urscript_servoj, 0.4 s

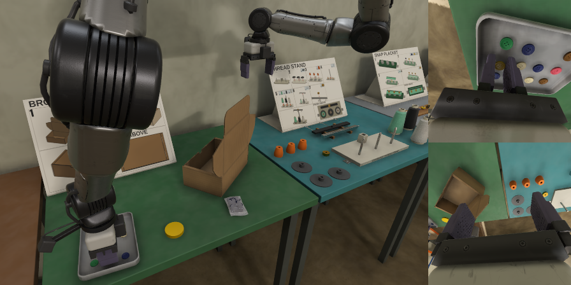R joints 8 33 -38 115 30 -99 45, 351 -201 299, 0 0 -100, 0 -100 0, 94. L joints -36 18 4 74 26 -40 71, 36 404 25, 0 0 -100, 99 -11 0, 17. Torso joints 712. Base. Camera -447 379 541, 78 -40 -48, -45 -89 0
servoj([0.1338, 0.5674, -0.6634, 2.0037, 0.5312, -1.7200, 0.7808]) # right
rq_move(0) # right
servoj([-0.6318, 0.3100, 0.0614, 1.2916, 0.4540, -0.7024, 1.2449]) # left
rq_move(209) # left
set_torso([0.712])
set_base([0.000, 0.000, 0.0000])

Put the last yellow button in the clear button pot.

servoj([-0.6125, 0.4184, -0.0577, 1.4430, 0.4217, -0.8181, 1.1403]) # left
rq_move(220) # left
set_base([0.000, 0.000, 0.0001])
